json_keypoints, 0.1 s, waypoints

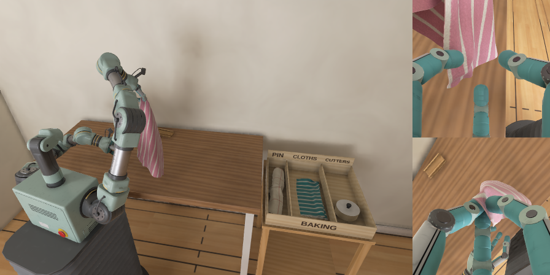R 474 -137 1359, 55 -15 -82, -82 -29 -49, 0, tips 0 -4 148, 10 8 148, -5 5 148. L 405 -47 1067, 26 -88 -39, -74 -44 50, 42, tips 0 29 147, 25 -15 147, -25 -15 146. Base. Camera -457 -853 1880, 77 32 -55, 38 -93 -2
{"right": {"points": [408.1, -118.9, 1457.5, 482.1, -134.1, 1363.8, 465.7, -139.9, 1353.9], "thumb": [0.0, -3.6, 148.4], "index": [9.7, 8.0, 147.6], "middle": [-5.4, 5.1, 148.2]}, "left": {"points": [372.8, 59.5, 1113.3, 381.4, -60.3, 1082.5, 427.6, -32.7, 1051.1], "thumb": [0.0, 29.1, 146.8], "index": [25.4, -14.8, 146.8], "middle": [-24.9, -14.6, 146.3]}, "base": [0.0, 0.0, 0.000]}

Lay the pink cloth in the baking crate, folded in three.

{"right": {"points": [407.9, -118.3, 1457.6, 488.4, -131.4, 1367.8, 459.1, -141.7, 1350.2], "thumb": [0.0, 16.0, 136.6], "index": [-11.5, -6.2, 133.6], "middle": [16.1, -9.3, 132.4]}, "left": {"points": [378.6, 114.6, 1128.9, 387.6, -7.7, 1109.6, 435.3, 17.4, 1076.6], "thumb": [0.0, 29.2, 146.8], "index": [26.4, -15.5, 146.6], "middle": [-25.4, -14.3, 146.3]}, "base": [-0.3, 0.2, 0.001]}
